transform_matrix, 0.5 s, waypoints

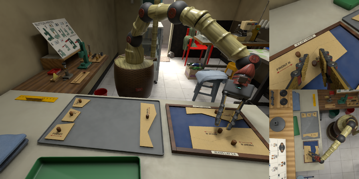R 813 192 69, 46 -55 -70, -77 -63 0, 27. Camera 1080 -238 470, -81 19 -55, 23 97 -1
matrix: 0.439 -0.773 0.457 0.813 -0.540 -0.634 -0.553 0.192 0.718 -0.004 -0.696 0.069; gripper: 0.027

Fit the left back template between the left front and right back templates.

matrix: 0.455 -0.761 0.463 0.761 -0.536 -0.649 -0.541 0.103 0.712 -0.002 -0.702 0.100; gripper: 0.036
